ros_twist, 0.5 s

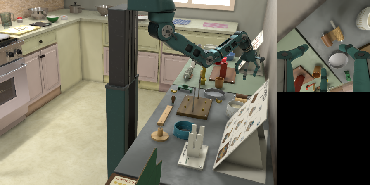R 520 411 1027, 0 0 -100, -91 -42 0, 96, tips 0 -56 153, 48 28 153, -49 28 153. Base. Camera 435 -1467 1658, -28 87 -40, 95 31 2

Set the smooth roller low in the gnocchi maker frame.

twist: {linear: {x: 0.000, y: 0.000, z: -0.089}, angular: {x: 0.00, y: 0.00, z: 0.00}}
gripper: {position: 0.096}
thumb: {thumb_x: 0.000, thumb_y: 0.000, thumb_z: 0.000}
index: {index_x: 0.000, index_y: 0.000, index_z: 0.000}
middle: {middle_x: 0.000, middle_y: 0.000, middle_z: 0.000}
cmd_vel: {linear: {x: 0.000, y: 0.000}, angular: {z: 0.000}}
